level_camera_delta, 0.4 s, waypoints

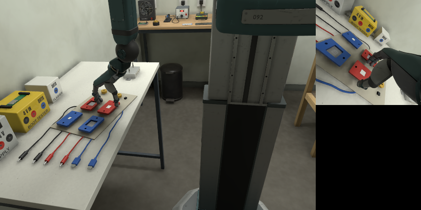R -223 442 744, 0 100 0, -91 0 40, 64, tips 15 8 125, 21 86 126, 4 86 125. Base. Camera 1334, -4 53 85, 100 7 0

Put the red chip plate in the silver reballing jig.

R501522500500500500501t500500500i500500500m500500500 B500500500
